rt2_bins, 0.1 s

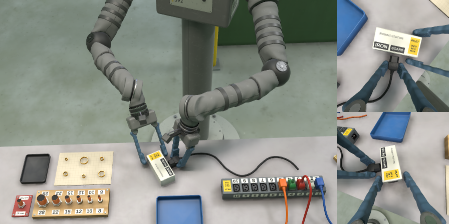R 679 69 24, 44 47 -77, 73 -68 0, 66. L 660 156 23, 19 -16 -97, -63 -78 0, 29. Camera 1470 491 1310, -59 -27 -76, -37 93 -3

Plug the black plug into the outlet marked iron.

0 130 130 128 128 128 128 119 129 129 128 128 128 128 255
